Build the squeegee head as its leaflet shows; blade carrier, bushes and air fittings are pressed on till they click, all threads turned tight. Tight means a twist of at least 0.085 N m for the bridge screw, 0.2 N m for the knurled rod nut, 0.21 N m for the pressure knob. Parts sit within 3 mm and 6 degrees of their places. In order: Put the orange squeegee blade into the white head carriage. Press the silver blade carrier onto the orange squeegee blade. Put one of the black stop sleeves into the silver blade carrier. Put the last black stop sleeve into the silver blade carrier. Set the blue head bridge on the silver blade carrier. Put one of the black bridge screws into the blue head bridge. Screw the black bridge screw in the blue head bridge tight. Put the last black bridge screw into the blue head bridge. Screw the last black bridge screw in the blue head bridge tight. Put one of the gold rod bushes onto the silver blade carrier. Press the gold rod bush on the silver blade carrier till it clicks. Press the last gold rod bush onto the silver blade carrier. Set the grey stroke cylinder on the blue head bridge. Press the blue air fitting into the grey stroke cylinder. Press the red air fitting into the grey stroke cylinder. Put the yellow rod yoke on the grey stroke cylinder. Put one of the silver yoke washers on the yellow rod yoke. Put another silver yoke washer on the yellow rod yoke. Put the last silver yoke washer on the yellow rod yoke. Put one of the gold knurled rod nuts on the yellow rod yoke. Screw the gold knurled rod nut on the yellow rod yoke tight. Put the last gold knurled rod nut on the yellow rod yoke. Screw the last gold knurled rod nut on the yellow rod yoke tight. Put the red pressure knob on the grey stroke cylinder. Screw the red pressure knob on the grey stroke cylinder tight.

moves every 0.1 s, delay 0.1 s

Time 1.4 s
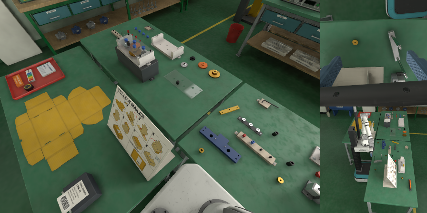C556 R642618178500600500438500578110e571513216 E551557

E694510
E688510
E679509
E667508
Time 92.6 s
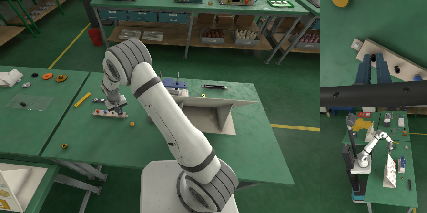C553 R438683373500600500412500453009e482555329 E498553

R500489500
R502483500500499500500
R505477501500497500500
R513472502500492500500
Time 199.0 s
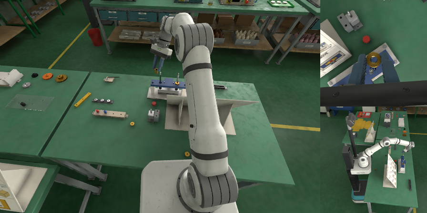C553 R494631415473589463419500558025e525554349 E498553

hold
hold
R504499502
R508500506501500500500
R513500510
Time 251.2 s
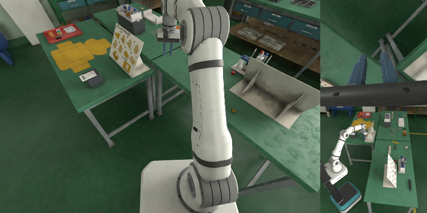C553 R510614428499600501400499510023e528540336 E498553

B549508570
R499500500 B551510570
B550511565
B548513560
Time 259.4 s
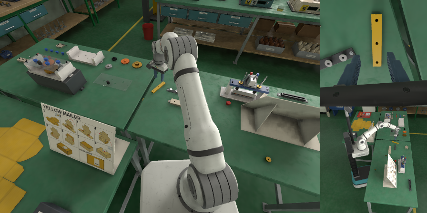C553 R497669435500600500421500562045e518566355 E498553

R498510501
R500504500500501501500
hold
hold
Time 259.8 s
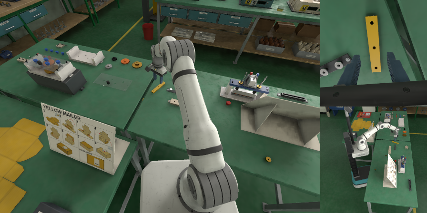C553 R496673436499600500425499566045e517569357 E498553

R500499500
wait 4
R499499499
hold
hold
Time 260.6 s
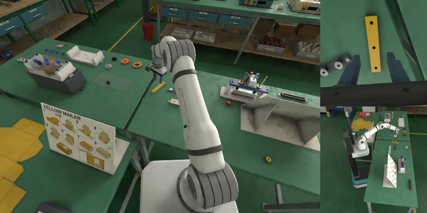C553 R495673436499600500425499566045e517569357 E498553

hold
R501505500
R500511501
R500522501
R500529501
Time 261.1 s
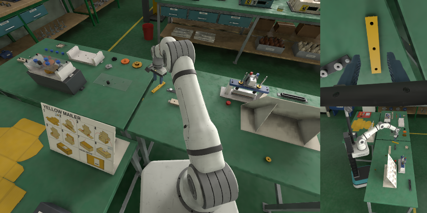C553 R495675436499600500425499566045e517570357 E498553

R501532500500499499500
R500527500
R500519500
R500511500
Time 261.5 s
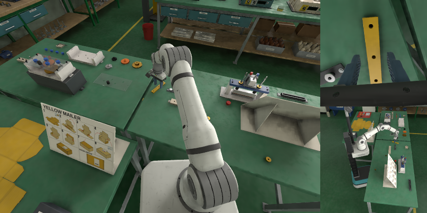C553 R495686436500600500424500565045e516578360 E498553

R500504500
hold
hold
R500500500
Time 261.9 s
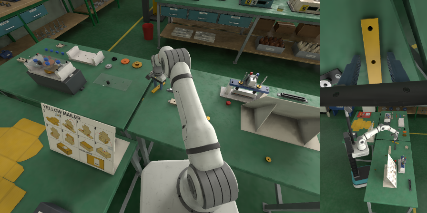C553 R495689436500600500424500565045e516580361 E498553

hold
R501500500500500500460
R501500500500500500460
R500500500500500500460
R500500500500500500463
hold
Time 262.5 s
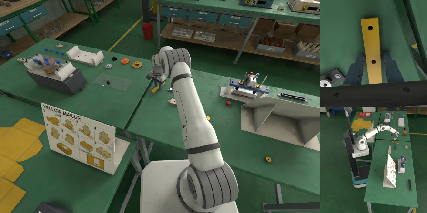C553 R496689436500600500424500565029e516580361 E498553

hold
R500499499
R500497499
R500493500
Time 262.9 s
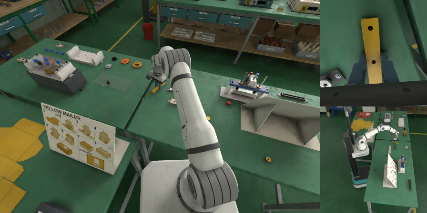C553 R496689436500600500424500565024e516580361 E498553

R501487500
R506480499500502500500
R514473498500504500500
R526469496500507500500
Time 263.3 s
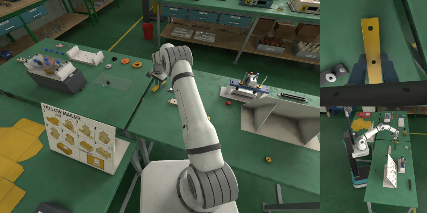C553 R497684436500600500425500566024e517576360 E498553

R538467494500509500500
R547467492500511500500
R552466491500513500500
R554467491500514500500
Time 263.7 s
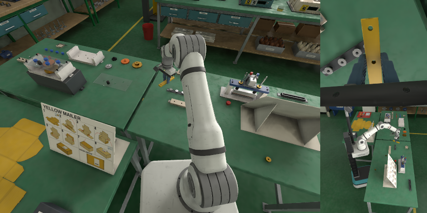C553 R513671434500600501434499575024e524565356 E498553

R554467492499513500500
R554467492499513500500
R554467492500513500500
R554467491500514500500
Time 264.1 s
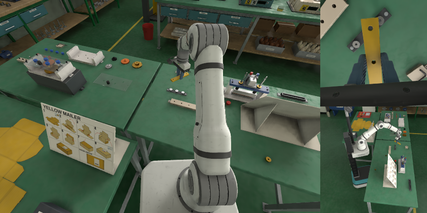C553 R534658431499600500450500586024e536554350 E498553

R554466491500514499500
R554467491500513499500
R554467492500513500500
R555467492500513500500
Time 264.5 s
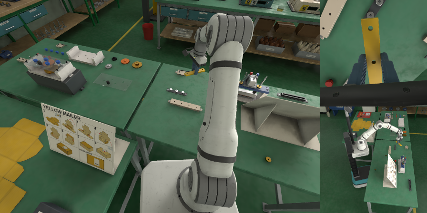C553 R556644428500600501467499594024e547547344 E498553

R555467492499514500500
R555470491499514499500
R556475491500513500500
R558482491500513500500
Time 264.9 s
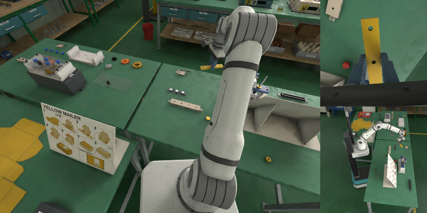C553 R579632425500600500485500599024e556544340 E498553

R561488491500513500500
R562495491500514499500
R563498491500514499500
R563499490500514499500
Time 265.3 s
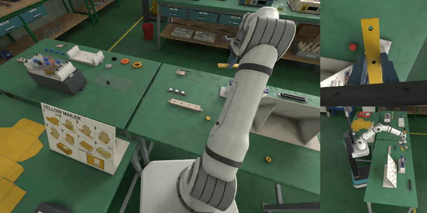C553 R603628422500600500504500600024e567546338 E498553

R563500490500513500500
R562501490500513500500
R559502491500512500500
R550506493500510499500
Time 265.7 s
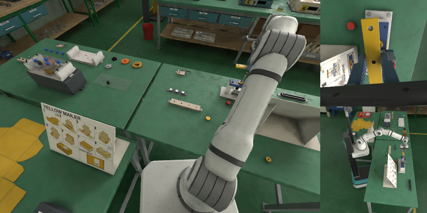C553 R628628419499600500523500597024e580554339 E498553

R538511494500508499500
R524515496500505499500
R512516498500503500500
R504513500
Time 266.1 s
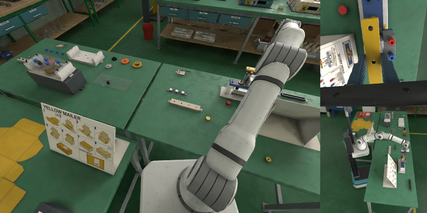C553 R642633417500600500532500595024e589564340 E498553

R501508500
R500504500
hold
hold
